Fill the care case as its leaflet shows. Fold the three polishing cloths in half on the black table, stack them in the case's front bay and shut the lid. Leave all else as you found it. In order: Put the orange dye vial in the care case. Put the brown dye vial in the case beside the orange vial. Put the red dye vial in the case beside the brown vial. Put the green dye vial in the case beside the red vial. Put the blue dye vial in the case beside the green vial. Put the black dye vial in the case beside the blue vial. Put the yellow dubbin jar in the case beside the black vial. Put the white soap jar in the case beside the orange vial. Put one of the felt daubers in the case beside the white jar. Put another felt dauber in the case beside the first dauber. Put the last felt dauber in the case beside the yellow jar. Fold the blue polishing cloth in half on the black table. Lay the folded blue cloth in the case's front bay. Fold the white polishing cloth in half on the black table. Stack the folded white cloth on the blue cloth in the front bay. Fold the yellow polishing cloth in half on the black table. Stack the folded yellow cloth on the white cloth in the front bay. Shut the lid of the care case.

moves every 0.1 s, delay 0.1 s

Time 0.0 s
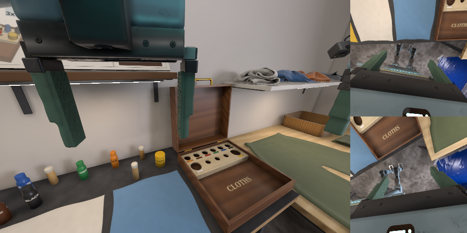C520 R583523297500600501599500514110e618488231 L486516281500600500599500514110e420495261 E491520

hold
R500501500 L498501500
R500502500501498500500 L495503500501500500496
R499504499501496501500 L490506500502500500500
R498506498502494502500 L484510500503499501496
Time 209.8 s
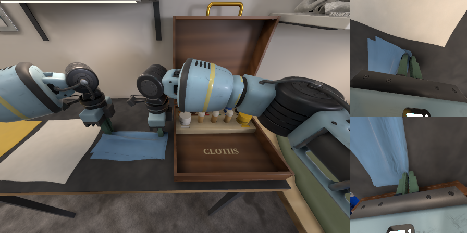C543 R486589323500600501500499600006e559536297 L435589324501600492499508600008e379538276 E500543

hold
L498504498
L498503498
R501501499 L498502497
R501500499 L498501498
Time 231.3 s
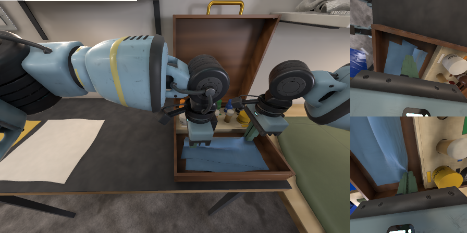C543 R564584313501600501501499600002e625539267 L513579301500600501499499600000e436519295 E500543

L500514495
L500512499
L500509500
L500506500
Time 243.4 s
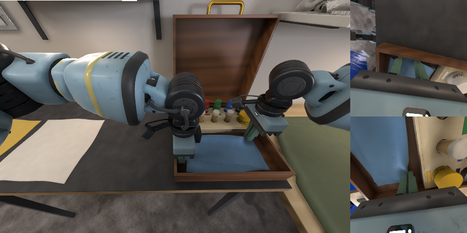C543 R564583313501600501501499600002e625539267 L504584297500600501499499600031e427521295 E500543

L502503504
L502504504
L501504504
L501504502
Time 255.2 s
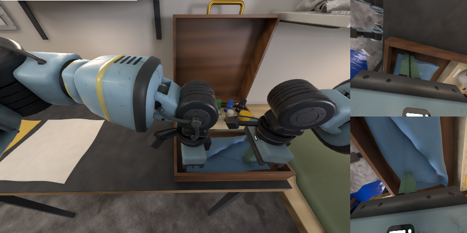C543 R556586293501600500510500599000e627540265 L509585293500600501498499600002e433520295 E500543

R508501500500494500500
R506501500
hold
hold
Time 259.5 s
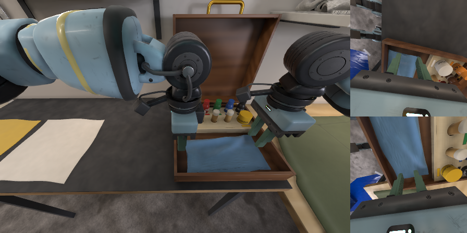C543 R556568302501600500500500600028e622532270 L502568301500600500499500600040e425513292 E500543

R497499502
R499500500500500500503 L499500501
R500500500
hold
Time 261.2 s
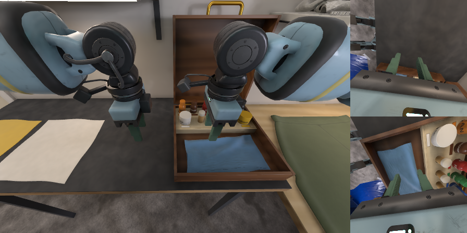C543 R521566307501600501501499600045e594527289 L469566307500600500499500600046e396517284 E500543

R460501504e463495512 L462501505
R460501504e463496510 L463501504
R460502504e463497508 L462502504
R460504504e464498506 L462503504
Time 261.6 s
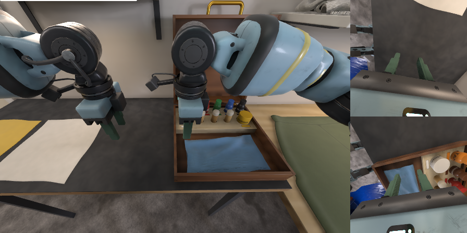C543 R504566309501600501501499600045e578525294 L453566308500600500499500600046e384519276 E500543

R461503503 L463502504
R466503503 L467503503
R472503503 L473504502
R481503502 L482502502
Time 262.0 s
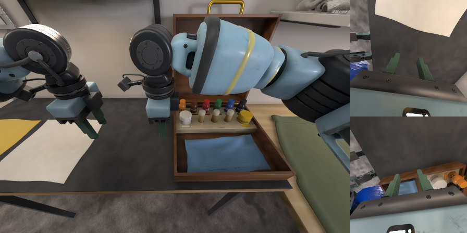C543 R490568310501600501501499600045e566525295 L440567310500600500499500600046e376522270 E500543

R488502501 L490501501
L496501500
L499501500
R500500500 L500500500
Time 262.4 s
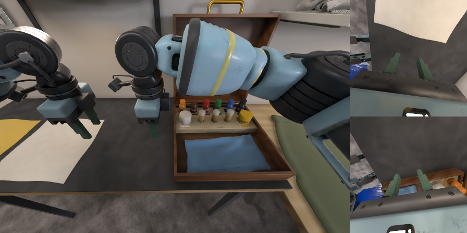C543 R485568311500600501501499600045e560525295 L435568310500600500499500600046e373524267 E500543

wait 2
B500502500
B500506500
B500511500
B500515500
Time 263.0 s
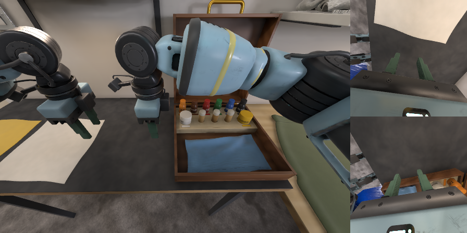C543 R485568311500600501501499600045e558525295 L435568310500600500499500600046e372524267 E500543

B500519500
B500522501
B500526501
B500529501
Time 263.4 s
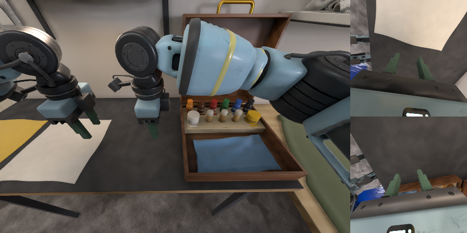C543 R485568311500600501501499600045e558525295 L435568310500600500499500600046e371524267 E500543

B500532500
B500534500
B500535501
B500536501
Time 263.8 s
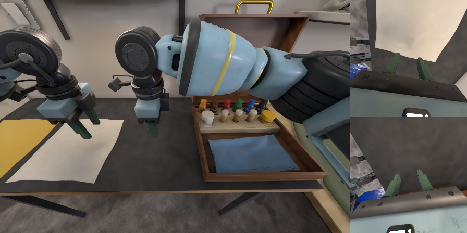C543 R485568311500600501501499600045e557525295 L435568310500600500499500600046e371524266 E500543

B500537501
B500537500
B500537500
B500536501
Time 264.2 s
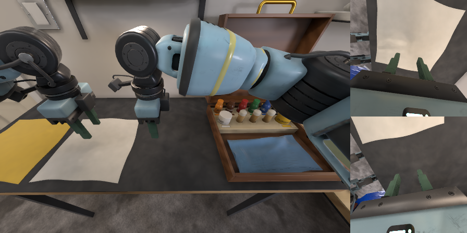C543 R485568311500600501501499600045e558525295 L435568310500600500499500600046e371524267 E500543

B500535501
B500533501
B500531500
B500528500
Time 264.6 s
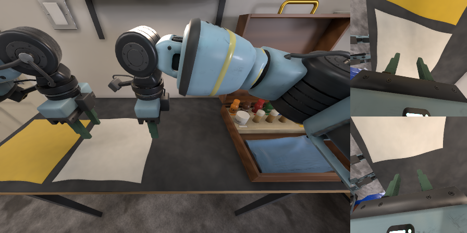C543 R485568311500600501501499600045e560525295 L435568310500600500499500600046e373524267 E500543

B500524500
B500521501
B500517501
B500513500
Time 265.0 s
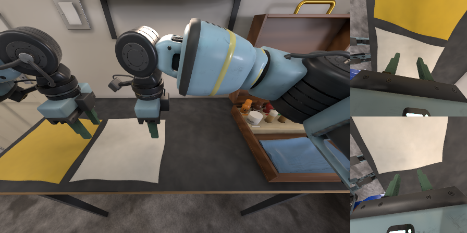C543 R485568311500600501501499600045e559525295 L435568310500600500499500600046e372524267 E500543

B500509500
B500505500
hold
hold
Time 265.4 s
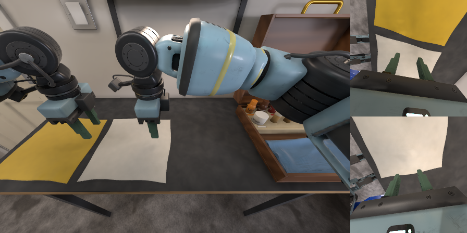C543 R485568311501600501501499600045e560525295 L435568310500600500499500600046e373524267 E500543

hold
hold
hold
R501503500 L501503501
R503506500 L502506501
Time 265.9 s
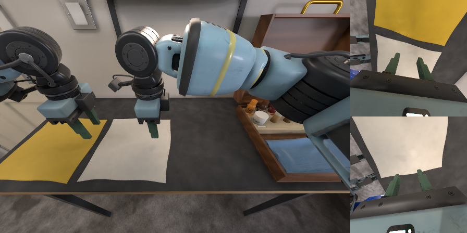C543 R485568311500600501501499600045e560526295 L435568310500600500499500600046e373524267 E500543

R505512501 L503512502
R507518501 L504518503
R507524501499501500500 L504524503500501500500
R506527501 L503527503
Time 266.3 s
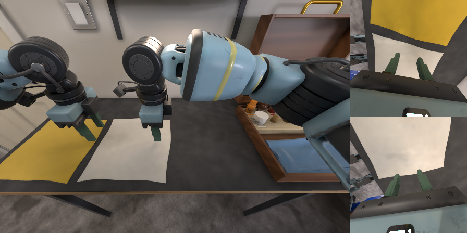C543 R488575311500600501501499600045e563530296 L437574311500600500499500600046e374527268 E500543

R503525500 L502525502
R502520499 L501521501
R501514500 L500515500
R501509500 L500509499
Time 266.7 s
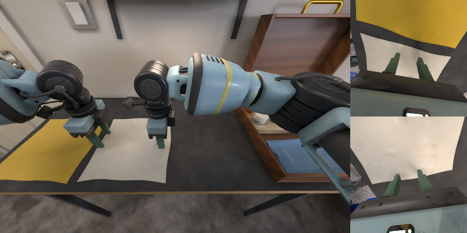C543 R489585311500600500501500600045e564535297 L438585312500600500500500600046e374531269 E500543

R500504500
R500501500 L500501500
hold
hold
R500503500 L500502500
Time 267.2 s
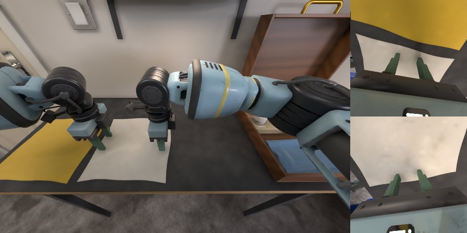C543 R489586311500600500502500600045e564536297 L438586312500600500500500600046e374532269 E500543

R500505500e500499500 L500504500
R501505500 L501505500e500499500
R501504500 L501504500e500498500
L501503500
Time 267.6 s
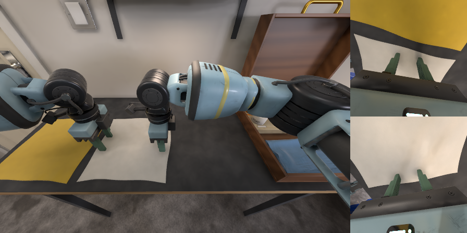C543 R489588311500600500502500600045e565536297 L438588312500600500500500600046e374531270 E500543

R500503500 L500503500500500500497
R500504500
hold
L500503500500500499500
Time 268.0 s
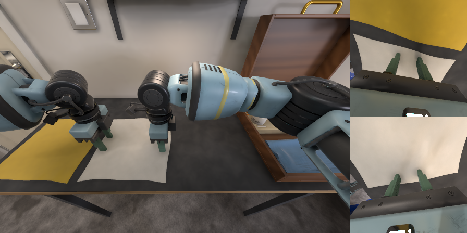C543 R489588311500600500502500600045e565536297 L438588312500600501500499600044e374531270 E500543

hold
hold
hold
R500504500500500500495 L501503501500500500497
hold
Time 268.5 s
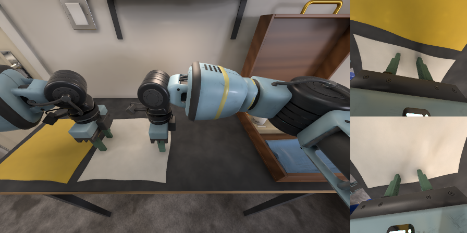C543 R489588311500600500502500600045e565536297 L438588312500600501500499600044e374532270 E500543

hold
L500503500500500500497
R500504501500500499494 L500503500500500500494
hold
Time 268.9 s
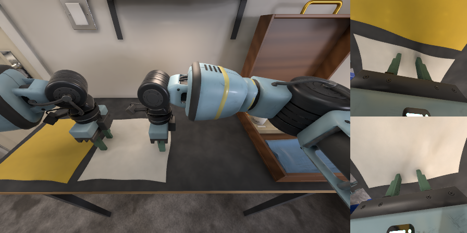C543 R489588311500600500502500600041e565536297 L438588312500600501500499600039e374531270 E500543

hold
hold
R500504501500500500494 L500503501500500499494
hold
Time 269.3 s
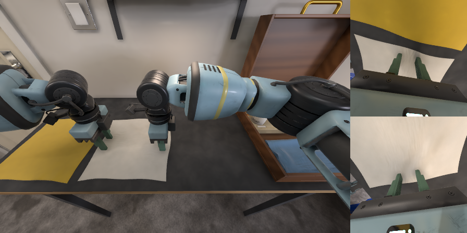C543 R489588311501600500502500600031e564536297 L438588312500600501500499600031e374532270 E500543

hold
hold
R501504501500500500494 L500503501500500500494
hold
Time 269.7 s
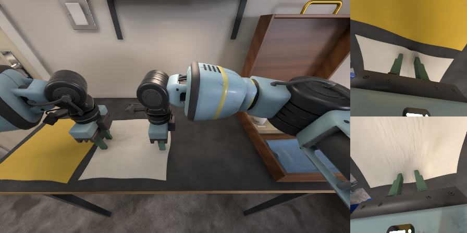C543 R489588311501600500501500600026e564536297 L438588312500600501500499600026e374532270 E500543

hold
hold
R500504501501500500494 L500503501500500500495
hold
R500504501500500500500 L499503501500500500497
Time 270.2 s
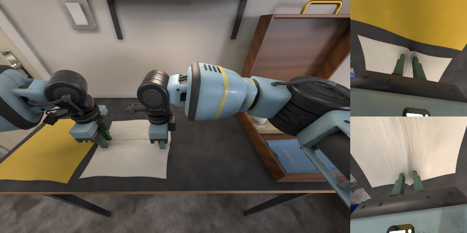C543 R489588311501600501501499600021e564536297 L438588312500600501500499600022e374532270 E500543

hold
R500504501500500500494 L500503501500500500496
hold
hold
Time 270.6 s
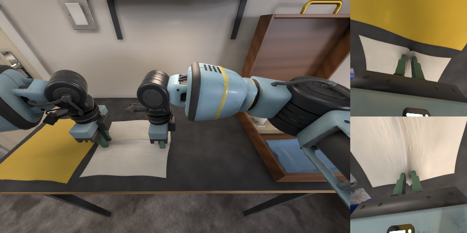C543 R489588311500600500501500600016e564536297 L438588312500600501500499600016e374532270 E500543

hold
R500504502500500500492 L499503501500500500492
hold
hold
hold
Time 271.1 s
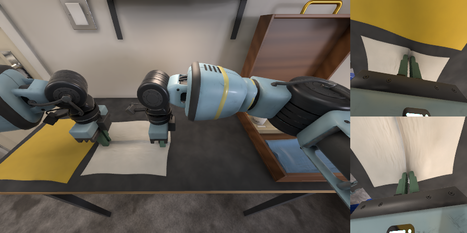C543 R489588311500600500501500600007e564536297 L438588312500600501500499600007e374532270 E500543

R501504501500500500495 L500503501499500500495
hold
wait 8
R501501501 L499501500
R501498501 L499498500
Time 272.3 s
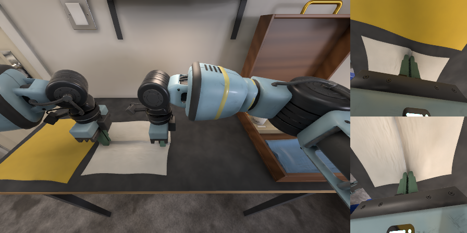C543 R489588311500600500501500600003e565536297 L438588312500600500500500600003e374532270 E500543

R500492500501500499500 L500492500500500499500
R500486499 L500485498
R500481498 L499481496
R500478498 L500479496
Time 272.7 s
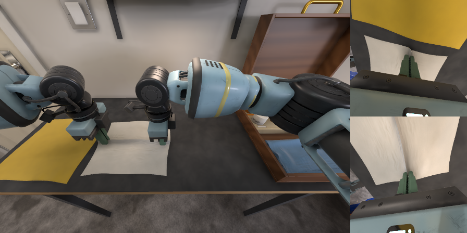C543 R489584311501600501501499600003e564533296 L438583311501600501500499600003e373530269 E500543

R500478496 L500478494
R500479494 L500478493
R500479491 L500480490e497490494
R500480488 L500480488e498489494
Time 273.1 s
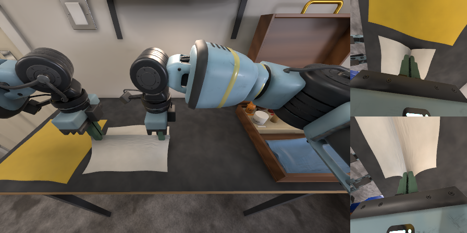C543 R489575309501600501501499600003e564530296 L438575309501600501500499600003e373527267 E500543

R500481486 L500481486e497490493
R500482484 L500482485
R500483484e499486497 L500483485
R500483484 L500483485
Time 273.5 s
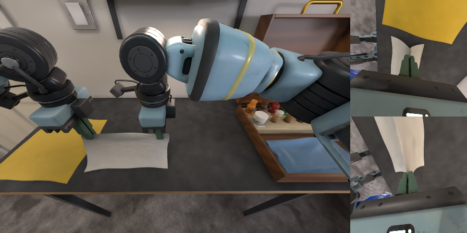C543 R489566302501600501501499600003e564523295 L438566302501600501500499600003e371522264 E500543

R500485484 L500484484
R500486483 L500485482
R500486481 L499486481
R500487481 L499487481
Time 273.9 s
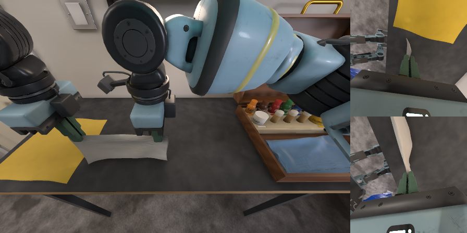C543 R489559294501600501501499600003e564519294 L438559294501600501500499600003e370520261 E500543

R500489483 L500489483
R500492486 L500492486
R500495490 L500495490
R500497494 L500497494
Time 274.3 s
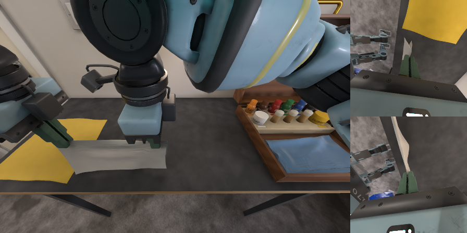C543 R489555287501600501501499600003e563516293 L437554288501600501500499600003e368519258 E500543

R500498497 L500498498
hold
L500500500
hold
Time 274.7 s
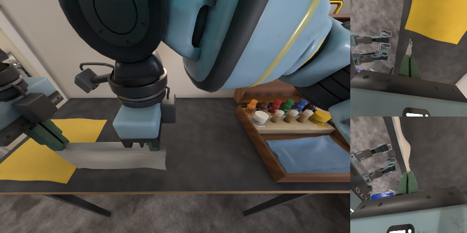C543 R489554286501600501501499600003e563516293 L437554287501600501500499600003e368519258 E500543

hold
hold
hold
hold
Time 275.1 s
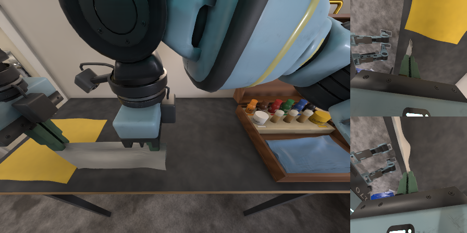C543 R489554286501600501501499600003e563516293 L438554287501600501500499600003e368519258 E500543

R500502500 L500502500
R500505500 L500505500500499500500
R500509501 L500509501
R500512502500501500500 L500512502
